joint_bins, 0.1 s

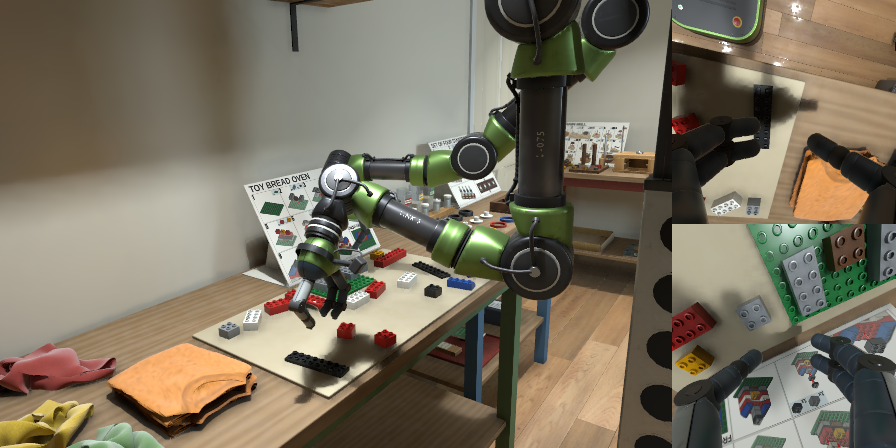R joints -19 38 53 -32 -103 -50, 678 -81 882, 23 5 -97, 35 93 13, 49, tips 0 -31 145, 12 36 148, -12 35 147. L joints 14 -9 122 -44 -101 -111, 369 382 918, -1 6 -100, -12 99 6, 42, tips 0 30 129, 12 -29 131, -12 -29 130. Torso joints 676. Base. Camera -192 996 1317, 62 -74 -26, -77 -63 -4

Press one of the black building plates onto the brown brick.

131 127 134 133 126 142 90 128 128 128 128 128 128 128 128 128 125 129 120 128 131 135 84 128 128 128 128 128 128 128 128 128 128 128 128 128
